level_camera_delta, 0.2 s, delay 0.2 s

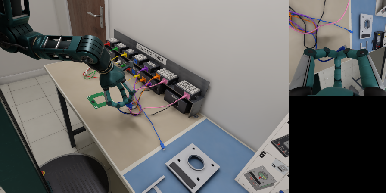R -29 426 509, 49 85 -20, 6 -26 -96, 1, tips 0 -10 136, 5 3 135, -10 6 136. Base. Camera 554, 6 60 80, 100 -9 0

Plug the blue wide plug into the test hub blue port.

R464489583503448513499t500508495i493496494m510494492 B500500500
